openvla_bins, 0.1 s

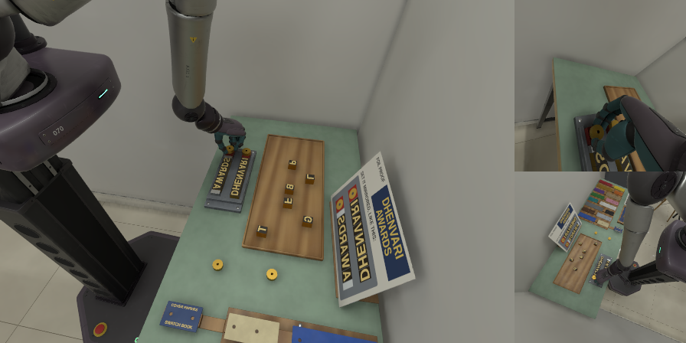R -86 -75 832, -2 68 74, 78 -45 43, 18, tips 12 28 124, 24 62 124, 6 61 124, -10 40 59, -21 40 53. Base. Camera 610, 1 -68 -73

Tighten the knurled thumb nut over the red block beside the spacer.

129 128 127 129 155 158 7 128 128 128 128 128 128 128 128 128 128 128 128 128 128 128 128 128 128
